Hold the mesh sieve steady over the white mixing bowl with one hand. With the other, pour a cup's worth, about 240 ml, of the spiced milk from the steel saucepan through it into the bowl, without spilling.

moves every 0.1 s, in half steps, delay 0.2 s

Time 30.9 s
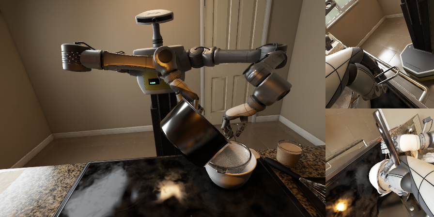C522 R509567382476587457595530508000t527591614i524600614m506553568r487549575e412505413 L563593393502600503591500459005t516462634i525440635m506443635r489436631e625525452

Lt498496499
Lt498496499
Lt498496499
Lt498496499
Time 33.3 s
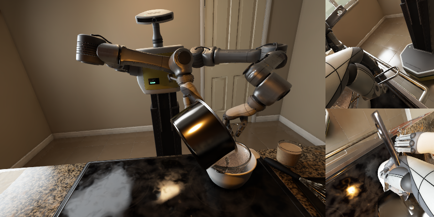C522 R511571383455574451583555507000t527591614i524600614m506553567r486549575e428499412 L563593393502600503591500459005t516462634i525440635m506443635r489436631e625525452

R501494504491500504500 Lt498496499
R501494504489500505500 Lt498496499
R503494505489500505500 Lt498496499
R505494507492500506500 Lt498496499
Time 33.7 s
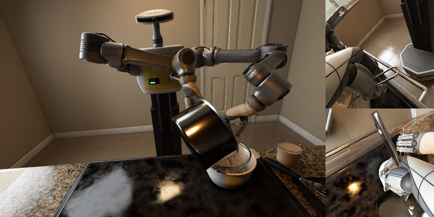C522 R512571383450571449579560506000t527591614i524600614m506553567r486549575e433498413 L563593393502600503591500459005t516463634i525440635m506443635r489436631e625525452

R503492505492500506500 Lt498496499
R502490506489500505500 Lt498496499
R502490506489498505500 Lt498496499
R503490505491498504500 Lt498496499
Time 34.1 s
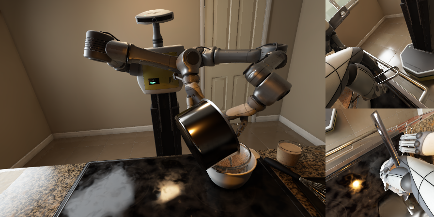C522 R512571384447567449576565506000t527591614i524600614m506553567r486549575e436497413 L563593393502600503591500459005t516463634i525440635m506443635r489436631e625525452

R503490505491500504500 Lt498496499
R503490505491500504500 Lt498496499
R503490505490500507500 Lt498496499
R501490504490500507500 Lt498496499
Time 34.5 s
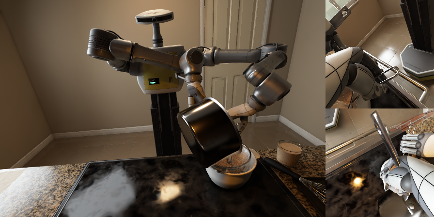C522 R513570384444563447572569505000t527591614i524600614m506553567r486549574e440496414 L563593393502600503591500459005t516463634i525440635m506443635r489436631e625525452

R502490506491500504500 Lt498496499
R503490505491500504500 Lt498495499
R502488503491500504500 Lt498495499
R502490503492500503500 Lt498496499
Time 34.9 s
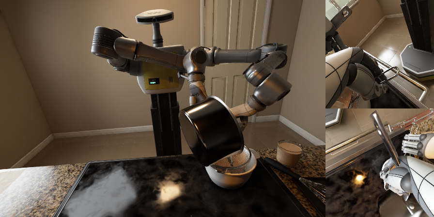C522 R514569384441559446569573504000t527591614i524600614m506553567r486549574e443495414 L563593393502600503591500459005t516463634i525440635m506443635r489436631e625525452

Lt498496499
R499494506493500500500 Lt498496499
Lt498496499
Lt498496499
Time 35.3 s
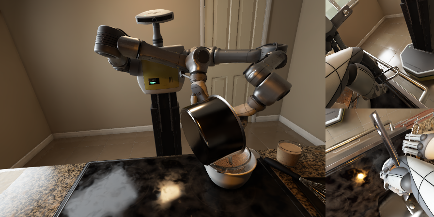C522 R515568384439557445566575503000t527591614i524600614m506553567r486549574e446494415 L563593393502600503591500459005t516463634i525440635m506443635r489436631e625525452

Lt498495499
Lt498495499
R500494503 Lt498495499
Lt498495498
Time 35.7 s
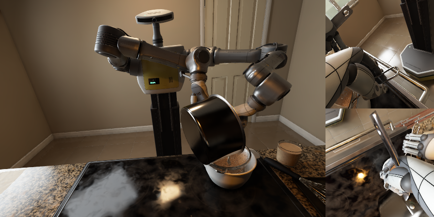C522 R514568384438556445566575503000t527591614i524600614m506553567r486549574e446494415 L563593393502600503591500459005t516463634i525440635m506443635r489436631e625525452

Lt498495498
Lt498495498
Lt497496499
Lt497496499
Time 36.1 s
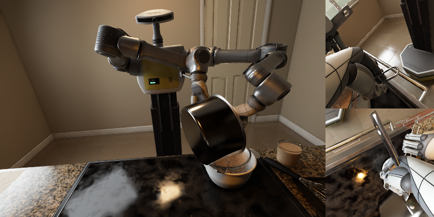C522 R515568384438556445566575503000t527591614i524600614m506553567r486549574e446494415 L563593393502600503591500459005t517462634i525440635m506443635r489436631e625525452

Lt497496499
Lt498496499
Lt498496499
Lt498496499
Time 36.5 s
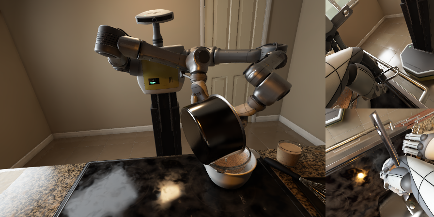C522 R515568384438556445566575503000t527591614i524600614m506553567r486549574e446494415 L563593393502600503591500459005t516462634i525440635m506443635r489436631e625525452

Lt498496499
Lt498496499
Lt498496499
R498494504495500496500 Lt498496499
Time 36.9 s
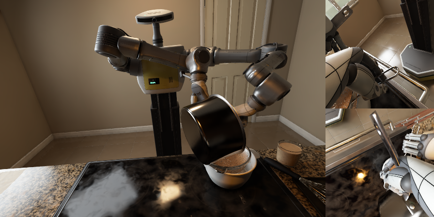C522 R515568384438556445566575503000t527591614i524600614m506553567r486549574e446494415 L563593393502600503591500459005t516462634i525440635m506443635r489436631e625525452

R495494503495500493500 Lt498496499
R492496503497500490500 Lt498496499
R488496501499500481500 Lt498496499
R487496499500500476500 Lt498496499
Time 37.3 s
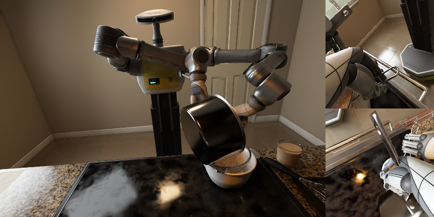C522 R514568384440558445568574503000t527591614i524600614m506553567r487549574e445494415 L563593393502600503591500459005t516463634i525440635m506443635r489436631e625525452

R482496498502502469500 Lt498496499
R482494498504502465500e421518492 Lt498496499
R482492498505500462500 Lt498496499
R483490500504500460500 Lt498496499
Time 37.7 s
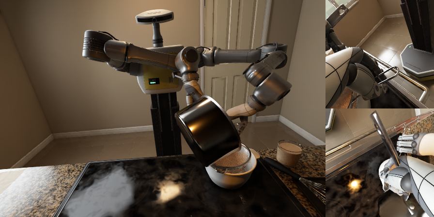C522 R512569384451571449580560506000t527591614i524600614m506553567r487549574e434497413 L563593393502600503591500459005t516463634i525440635m506443635r489436631e625525452

R483488500504500460500 Lt498496499
R484488499505500459500 Lt498496499
R490490500507500461500 Lt498496499
R491492501506498464500m500501497 Lt498496499
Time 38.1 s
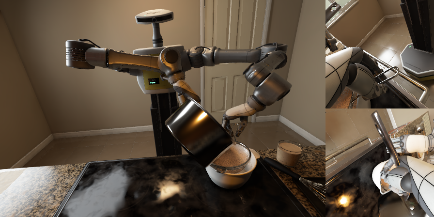C522 R510569383472585455593535509000t527591614i524600614m506553567r487549574e417502413 L563593393502600503591500459005t516463634i525440635m506443635r489436631e625525452

R496490501506494464500 Lt498496499
R497490502506494464500 Lt498496499
R497494502503498466500 Lt498496499
R497498502500504468500m500501497 Lt498495499
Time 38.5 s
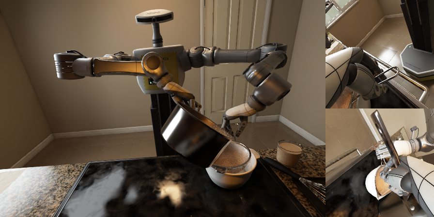C522 R510568383500593464599505514000t527591614i524600614m506552567r487548574e399514415 L563593393502600503591500459005t516463634i525440635m506443635r489436631e625525452

R500500503496512471500 Lt498495499
R499504506494518475500 Lt498496499
R499508508491526477500 Lt498496499
R499510508489530478500m500501497 Lt498496499
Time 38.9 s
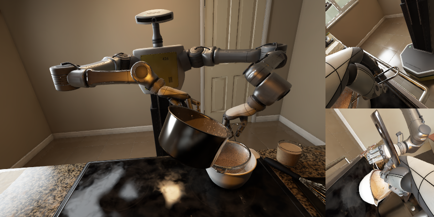C522 R511569383515593466599487508000t527591614i524600614m506552567r487548574e393522417 L563593393502600503591500459005t516462634i525440635m506443635r489436631e625525452

R497510507489532481500 Lt498496499
R497510507487534482500r500501496 Lt498496499
R497510507487534482500 Lt498495499
R495512506487534482500 Lt498495499
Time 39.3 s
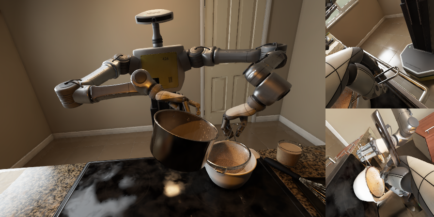C522 R511572383520589459595472486000t527591614i524600614m506552566r487547573e390542420 L563593393502600503591500459005t516463634i525440635m506443635r489436631e625525452

R492514503487534482500 Lt498495498
R493516500488536484500r500501496 Lt498495498
R490518497488536486500m500501497 Lt498496498
R489522495488534486500 Lt497496499
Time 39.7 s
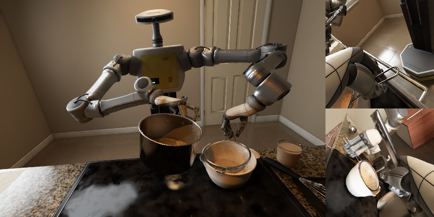C522 R510576383521585451584458464000t527591614i524600614m506552566r487547573e393564426 L563593393502600503591500459005t516462634i525440635m506443635r489436631e625525452

R488526494489532488500r500501496 Lt497496499
R488532494489530491500e528566539 Lt497496499
R490542497490524493500e523558540 Lt498496499
R493552500492518496500r500501496e517552542 Lt498496499
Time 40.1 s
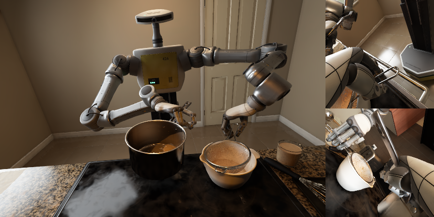C522 R508582381518581444567448447000t527591614i524600614m506551566r487546572e399582435 L563593393502600503591500459005t516462634i525440635m506443635r489436631e625525452

R496556501494512499500e512542538 Lt498496499
R497554502493508500500e507534534 Lt498496499
R500550503494504499500r500502496e504528529 Lt498496499
R501540502494500499500 Lt498496499
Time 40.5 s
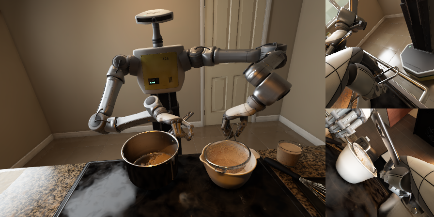C522 R506594380516578440556443440000t527591614i524600614m506550566r487545572e402594445 L563593393502600503591500459005t516462634i525440635m506443635r489436631e625525452

R501528502496500498500m499502497r500502495 Lt498496499
R501518502496500498500 Lt498496499
R501512502496500498500 Lt498496499
R500506503494500499500m500502497 Lt498496499
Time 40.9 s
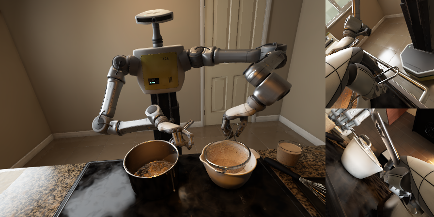C522 R507603379519577439553440440000t527591614i524600614m506550566r488544571e403600451 L563593393502600503591500459005t516462634i525440635m506443635r489436631e625525452

R500502503m500502497 Lt498496499
R498500501 Lt498496499
Rm500502497 Lt498496499
R497496502498500504500 Lt498496499
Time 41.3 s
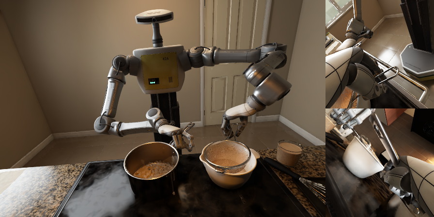C522 R508605379521576438551438441000t527591614i524600614m506550565r488545570e404602454 L563593393502600503591500459005t516462634i525440635m506443635r489436631e625525452

Rr499501497 Lt498496499
Lt498496499
R498494504 Lt498496499
Rr500501496 Lt498496499
